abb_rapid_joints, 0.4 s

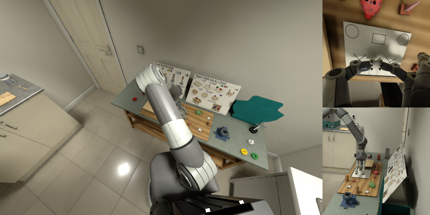R joints -26 57 -41 106 38 46 64, 565 -77 57, -5 -8 -100, -49 -87 9, 23, tips 0 -26 158, 30 114 166, 0 21 160, -30 114 165. Torso joints 845. Base. Camera 14 144 906, 60 -10 -80, -17 -99 0
MoveAbsJ [-26.4,56.6,-40.9,106.5,37.7,45.5,64.4], vmax, fine, tool0;
g_MoveTo 23.1;
Set_thumb [0.0,-25.7,158.1];
Set_index [30.3,113.7,165.6];
Set_middle [0.0,20.7,160.0];
Set_ring [-30.3,114.3,165.5];
Set_torso [845.1];
Set_base [0.0,0.0,0.0];

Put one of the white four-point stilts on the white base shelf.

MoveAbsJ [-30.2,60.6,-40.8,102.6,39.8,47.7,73.3], vmax, fine, tool0;
g_MoveTo 8.3;
Set_thumb [0.0,-23.9,157.4];
Set_index [30.3,113.4,165.8];
Set_middle [0.0,17.9,158.9];
Set_ring [-30.3,114.2,165.6];
